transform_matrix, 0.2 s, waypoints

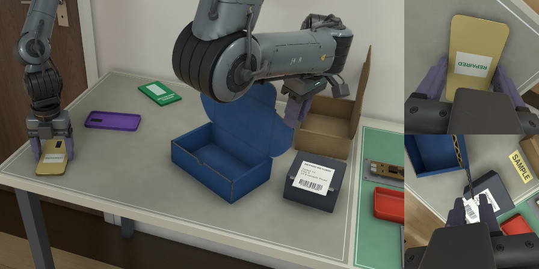R 257 -103 1007, -1 14 -99, 97 24 2, 24. L -204 269 814, -1 0 -100, -90 43 1, 72. Base. Camera -357 -735 1540, 42 71 -57, 87 -49 3
right matrix: -0.236 0.972 -0.011 0.257 0.962 0.235 0.139 -0.103 0.138 0.022 -0.990 1.007; gripper: 0.024
left matrix: -0.434 -0.901 -0.007 -0.204 -0.901 0.434 0.000 0.269 0.003 0.006 -1.000 0.814; gripper: 0.072
base: 0.000 0.000 0.000

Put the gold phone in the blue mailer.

left matrix: -0.434 -0.901 -0.006 -0.204 -0.901 0.434 0.000 0.269 0.003 0.006 -1.000 0.822; gripper: 0.069
